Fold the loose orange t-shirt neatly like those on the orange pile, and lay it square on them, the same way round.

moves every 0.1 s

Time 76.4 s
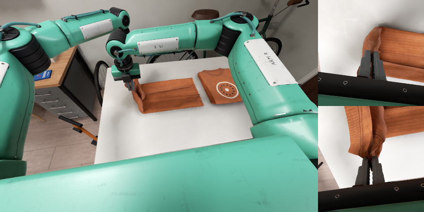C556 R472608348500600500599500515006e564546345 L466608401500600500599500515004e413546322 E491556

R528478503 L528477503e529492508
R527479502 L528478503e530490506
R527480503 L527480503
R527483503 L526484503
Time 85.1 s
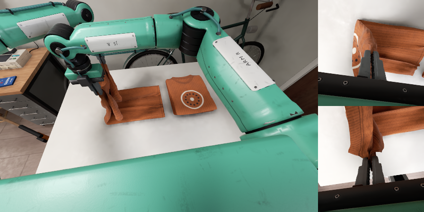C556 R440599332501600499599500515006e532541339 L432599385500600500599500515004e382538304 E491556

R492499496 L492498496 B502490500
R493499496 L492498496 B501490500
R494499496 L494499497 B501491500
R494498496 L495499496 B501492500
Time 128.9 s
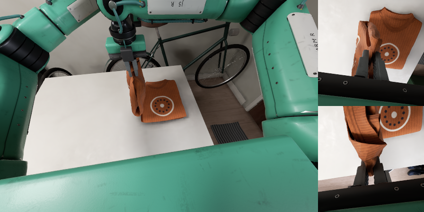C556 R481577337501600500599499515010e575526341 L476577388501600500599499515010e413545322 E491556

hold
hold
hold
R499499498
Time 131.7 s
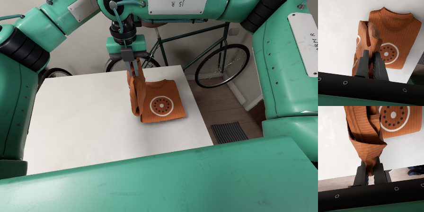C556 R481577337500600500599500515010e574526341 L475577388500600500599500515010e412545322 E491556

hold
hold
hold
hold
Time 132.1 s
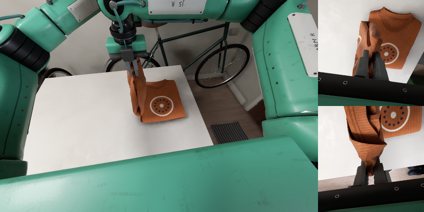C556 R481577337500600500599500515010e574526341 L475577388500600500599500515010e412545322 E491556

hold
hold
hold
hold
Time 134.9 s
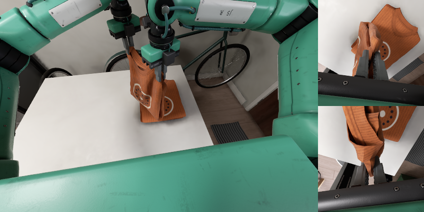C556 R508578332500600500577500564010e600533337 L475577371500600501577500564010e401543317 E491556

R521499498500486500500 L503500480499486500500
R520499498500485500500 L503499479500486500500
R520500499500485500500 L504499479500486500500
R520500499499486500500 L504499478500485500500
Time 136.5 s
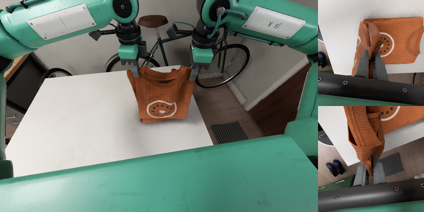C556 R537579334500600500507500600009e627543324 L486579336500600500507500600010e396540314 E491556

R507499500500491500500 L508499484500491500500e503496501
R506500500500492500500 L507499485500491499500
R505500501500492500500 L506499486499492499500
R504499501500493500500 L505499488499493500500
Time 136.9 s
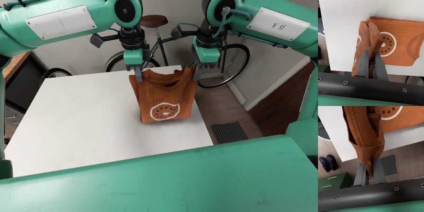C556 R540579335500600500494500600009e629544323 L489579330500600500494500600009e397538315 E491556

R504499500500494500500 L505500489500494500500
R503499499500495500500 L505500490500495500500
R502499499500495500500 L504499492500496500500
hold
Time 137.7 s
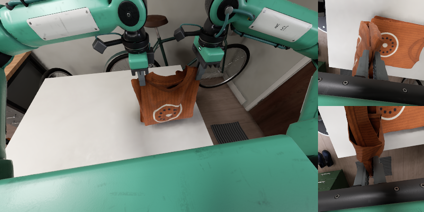C556 R542579336500600500485500599009e631545322 L491579326500600500486500599009e399537315 E491556

R499498498
hold
L499499499
hold
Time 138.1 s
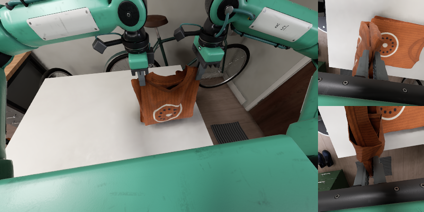C556 R541579336500600500485500599009e631545322 L491579326500600500486500599009e399537315 E491556

hold
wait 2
R497501498 L498501498
R496503498 L496503498
R495504499 L494504499500499500500
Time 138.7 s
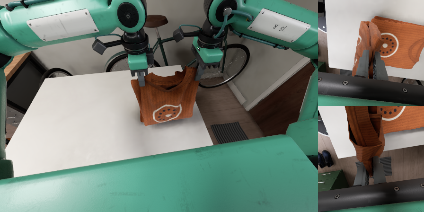C556 R541580335500600500485500599009e630545322 L491580326500600500486500599009e398537315 E491556

R494505499 L494505499
R493506500 L493506500
R493507500 L493508500499500500500
R493508502499500500500 L493509501
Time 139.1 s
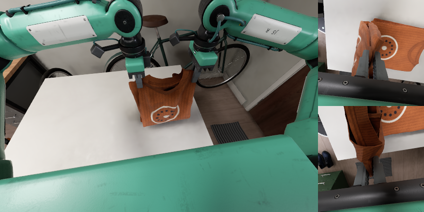C556 R538583336500600500485500599009e628547324 L488583327500600499485501599009e396540315 E491556

R493509503 L494509503
R495510505499500500500 L495510506499500500500
R497511507e496504503 L496511507
R497511511499499499500e496503504 L496512511499500500500
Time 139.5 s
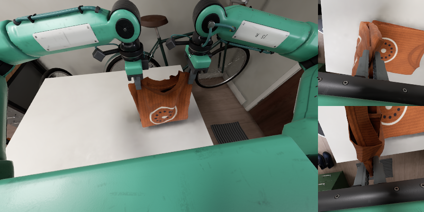C556 R536588339500600498486502599009e627549325 L486588329500600498485502599009e395543314 E491556

R496512514 L496512514499500499500
R496513517498500500500 L496513517499499499500
R496514519498500500500 L496514519498499500500
R497514519498500500500 L496515519498500500500
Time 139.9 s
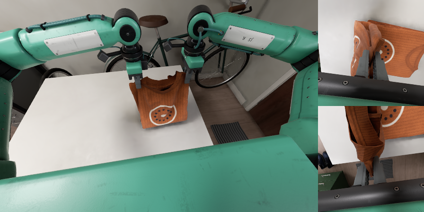C556 R535594346501600495485505599009e624552328 L485594337501600495485505599009e395548315 E491556

R497515519 L496516518
R497515518499500500500 L497516518499500500500
R497516517498500500500 L497516517498500499500e505507503
R498517517498500500500 L497517517498500499500e505508503
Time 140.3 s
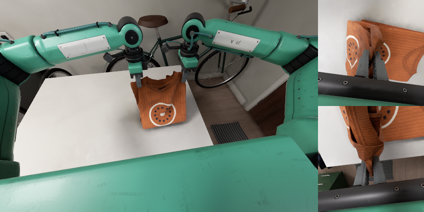C556 R534601355501600492486508599009e621556330 L484601345501600492486508599009e396552316 E491556

R498516517 L497516517498500500500
R498516516499499499500 L498516516
R498515515498499499500 L499516515499499500500
R498514514498500500500 L498515514499499499500
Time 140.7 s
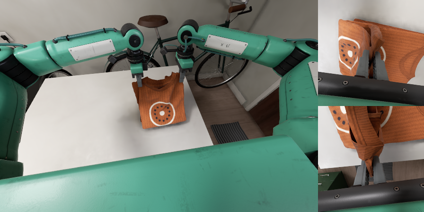C556 R533609362502599489485511598009e618559332 L483609353501599489485511598009e398556317 E491556

R499513513499500500500 L498513512498500499500
R499511511499500500500 L499512511
R499510509499500500500 L499510509499500500500
R499509508 L499508507
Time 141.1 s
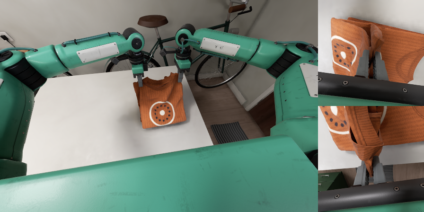C556 R533615368502599487485513598009e615562333 L483615359502599487486513598009e401560318 E491556

R499506506 L499506505
R500502502 L499503503
R500500500
R500499499499500500500
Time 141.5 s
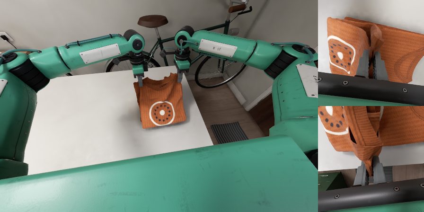C556 R533617370502599487485513598009e615563333 L483617361502599487485513598009e401561318 E491556

hold
L499499499499500500500
hold
hold
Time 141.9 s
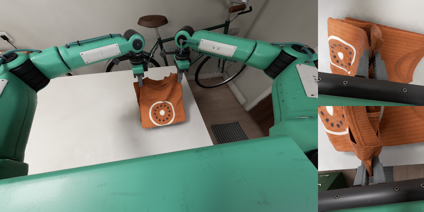C556 R533617370502599486485514598009e614563333 L483617361502599486486514598009e402561319 E491556

hold
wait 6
R499500501 L500501502
R499503505 L499503505
R499505508499500499500 L499505507499500500500
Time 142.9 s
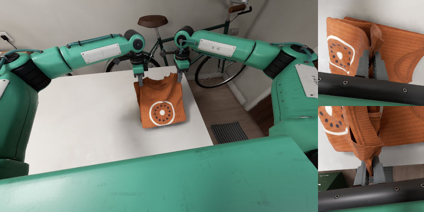C556 R533617371502599486485514598009e614563334 L483617362502599486486514598009e402561319 E491556

R499506510 L498506509
R498507511499500500500 L498508511499500500500
R498509512499500500500 L498509512499499499500
R499510513499500500500 L498511513499499499500
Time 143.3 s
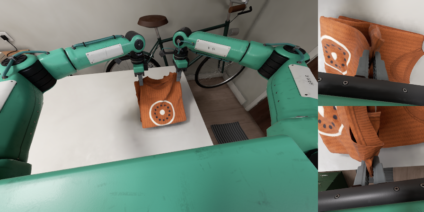C556 R533621376502599484486516598009e610565335 L483621367502599484485516598009e405563320 E491556

R498511515498499500500 L498511514498500500500
R499512516 L498512515498500500500e516505506
R499513516498500499500 L499514516498500500500e515505504
R499514516 L499515516498500499500
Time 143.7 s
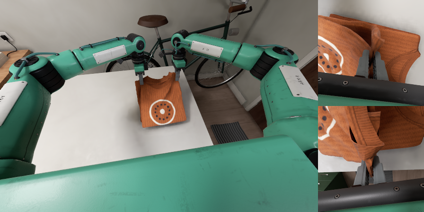C556 R532627383503598481485519597009e605567337 L482627374503598481485519597009e410566322 E491556

R499515516498500500500 L499515515498500499500
R499516516498500500500 L499516515498500500500
R499516515498500499500 L499516515498500500500
R500516515498500499500 L499517514498500500500
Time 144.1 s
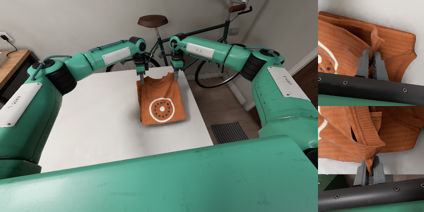C556 R532634391503597477486523596009e598570340 L482634381503597477486523596009e418570323 E491556

R500517514497500500500 L500517513497500499500
R501516512497500500500 L500516511
R501514510498500499500 L500515509498500500500
R500513507499500499500 L499513507498500500500
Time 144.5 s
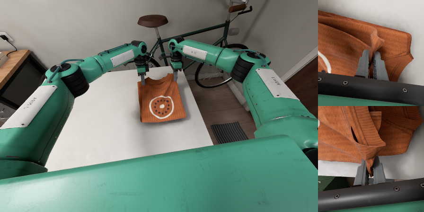C556 R532642396504596473486528595009e591574341 L482642387504596473486527595009e427574324 E491556

R499512505499500500500 L500512505
R499510504499500500500 L500511504499500500500
R500508504499500499500 L499509503
R500507503 L499507502499500500500
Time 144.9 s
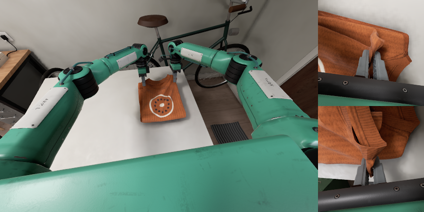C556 R532647399504596471486530595009e586577342 L482647390504596471486529595009e434577325 E491556

R499507501499499500500 L499507501
R500505500 L499505500499499500500
R500503500 L499503499
L499502498
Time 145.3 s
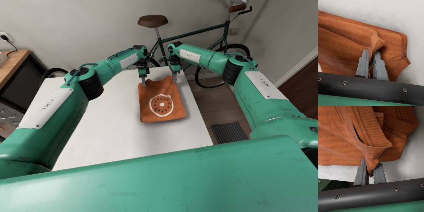C556 R532650400504595470486531594009e584578342 L482649391504595470486531594009e438578325 E491556

R499500499
hold
hold
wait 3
R501499499
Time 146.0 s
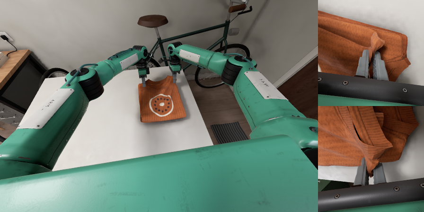C556 R532650400505595470486531594009e584578342 L482650391504595470486531594009e438579325 E491556

hold
hold
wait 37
R500500498 L500500498
R500502498 L500502498
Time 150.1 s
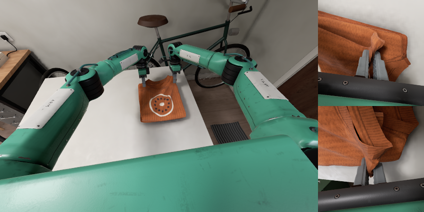C556 R533650400504595470486531594009e584578342 L482650391504595470486531594009e438579325 E491556

R500504499 L500505497
R500506499 L500506497
R500506498 L500506498
R500506498 L499506498
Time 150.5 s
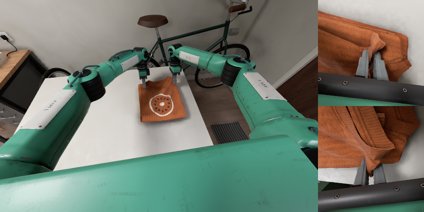C556 R533653400504595470486531594009e583579342 L483653391504595470486531594009e440580324 E491556

R500505498 L499505497
R500504498 L499504497
hold
R500500499
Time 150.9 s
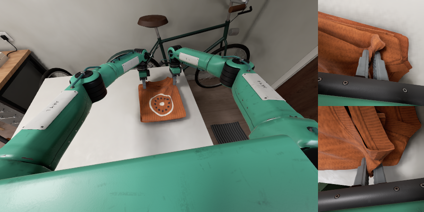C556 R533655400504595470486531594009e583580342 L483654391504595470486531594010e441581324 E491556

hold
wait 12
L499500498
hold
hold
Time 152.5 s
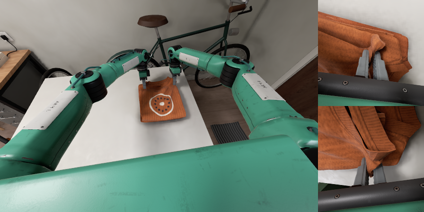C556 R533655400504595470486531594009e583580342 L483655391504595470486531594010e441581324 E491556

hold
L499500497
hold
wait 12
R499499500504500500510 L499500500504500501510
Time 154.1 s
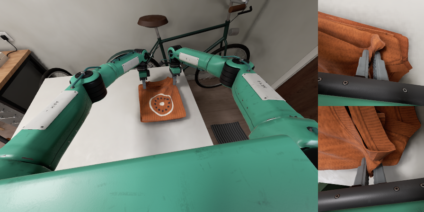C556 R533655400504595470486531594009e583580342 L483655391504595470486531594010e441581324 E491556

R499500502508500501513 L499500502509501501513e484496501
R499500503510500501500 L498499502510501501500
R499499503509500501507 L498497502509500501507
R499498503508500502500 L499498503508500501500
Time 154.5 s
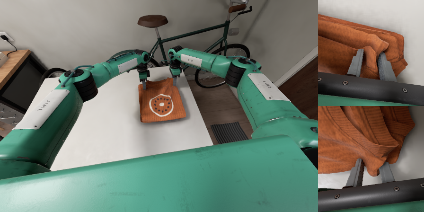C556 R533655402503598482485518597029e589580341 L482655392503598482486518597030e432579324 E491556

R499499503508500502508 L499499503508500501508
R499499503507500501500e504497500 L499499503507500501500
R499498502506500501507 L499498503506500501507
R499498503505500501500 L498498503505500501500
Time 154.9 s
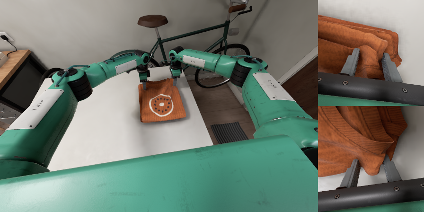C556 R532655403501600493485507599044e593578340 L482655394501600492486508599045e427578324 E491556

R499499503504500501508 L498499503504500500508
R498498503504500500500 L499499503504500500500
R499498503503500500507 L499498503503500501507
R499498503502500500500 L499498503502500501500
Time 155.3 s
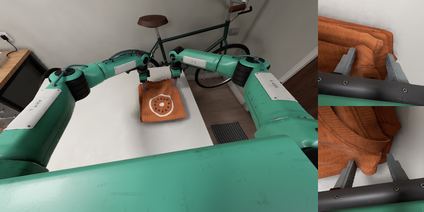C556 R532655405500600498485502599059e594578340 L482654396500600498486502599060e426578324 E491556

R499499503502500500508 L499498503502500500508
R499499504 L499499503
R499499503 L498499502
L499499501
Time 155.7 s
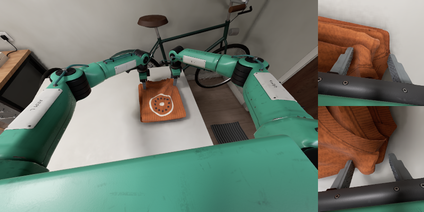C556 R532655407500600499485501599067e593578340 L481654398500600500486500599068e427578324 E491556

R499499500
hold
R500499499501500500503 L500499498501500500503
hold
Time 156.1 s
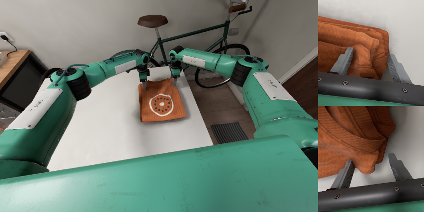C556 R532655407500600500485500599067e593578340 L482654398500600500486500599070e427578324 E491556

L499499499
hold
hold
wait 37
R499495498 L500495498
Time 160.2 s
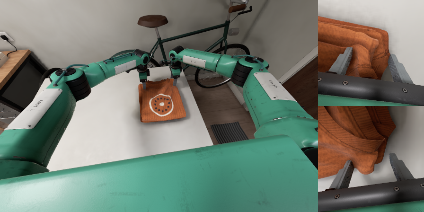C556 R532655407500600500485500599070e593578340 L481654398500600500486500599071e427578324 E491556

R499491498500500500497 L499491498500500500497
R500488498 L499488498
R500487497500500500497 L499487497
R500485497 L499486496
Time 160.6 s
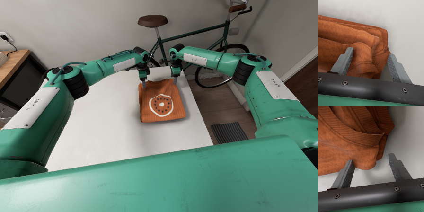C556 R532650407500600500485500599066e595576340 L482650398500600500486500599068e425576324 E491556

R500484496500500500490 L498485495500500500489e498492502
R500483495 L499484495e497490501
R500483494500500500489 L499483494500500500489
R500484493 L500484493
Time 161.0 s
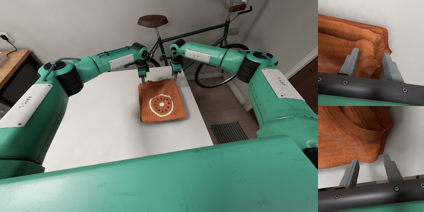C556 R532643405500600500485500599045e597572340 L481643396500600500486500599046e422571324 E491556

R500484492500500500491 L499484493500500500491
R500485492 L499485492
R499487492500500500493 L499487491500500500494
R499489492 L499490492
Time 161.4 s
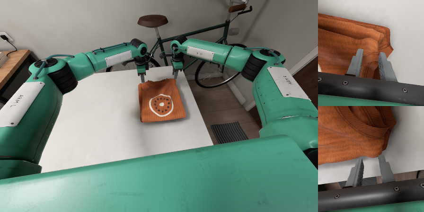C556 R532638402500600500485500599029e600570339 L481637393500600500486500599031e418568324 E491556

R500491493 L499492494
L500494496
hold
hold
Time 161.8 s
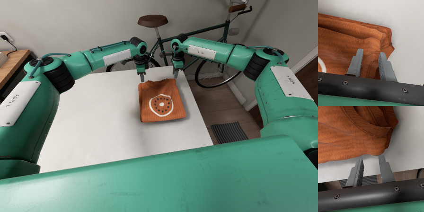C556 R532636401500600500485500599029e601569339 L481635392500600500486500599031e417567323 E491556

hold
R500503495500500500497 L500504495501500500496
R500508491501500500492 L501509491501500500491
R501512489 L501513489501500500500
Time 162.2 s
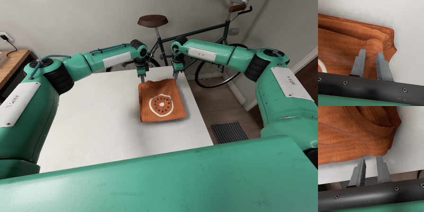C556 R532638399500600501485499599021e602570338 L481638389500600501486499599022e416568323 E491556

R501513489502500500494 L501514489501500500494
R501515490 L501515490502500500500e497506498
R501516490502500501496 L501516491502500500497e498507498
R501515493 L500515493502500500500e500508499
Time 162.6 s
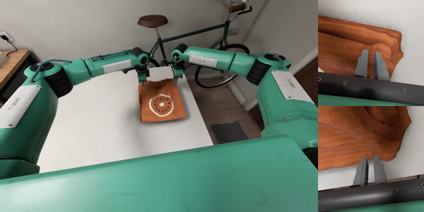C556 R533645395499600504485496599011e605573336 L482645386500600503486497599013e413571322 E491556

R501515496501500500500 L500515495
R499514497 L500513497
R499513498 L500513498
R500511498 L499510498
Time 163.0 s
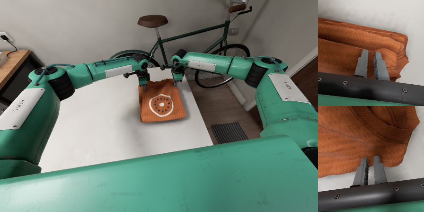C556 R533652395499600504485496599011e605576336 L482652385500600504486496599013e414574321 E491556

R500509498 L499508498
R499507498 L500507498
R499506499 L500506499
hold
